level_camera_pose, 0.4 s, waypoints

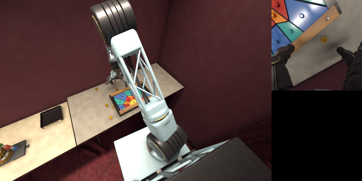R -165 750 669, -2 100 0, -98 -2 21, 124, tips 0 -77 176, 30 121 161, 0 70 178, -30 124 157. Base. Head -24 52. Camera 1705, 0 79 62, 100 0 0
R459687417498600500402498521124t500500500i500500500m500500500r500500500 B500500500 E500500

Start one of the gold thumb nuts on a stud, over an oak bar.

R452700418499600500404499472097t500512500i500505496m500482500
